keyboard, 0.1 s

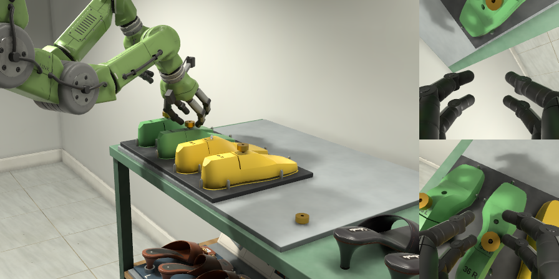R -48 356 1371, 26 82 51, 89 0 -46, 34, tips 18 -26 147, 18 25 147, -18 25 147, -18 -25 146. L -148 271 1554, 40 85 35, -91 40 10, 39, tips 18 28 146, 18 -27 147, -18 -28 147, -18 28 146. Base. Camera 474, 0 29 96, 100 0 0

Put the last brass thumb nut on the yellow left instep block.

R> r2
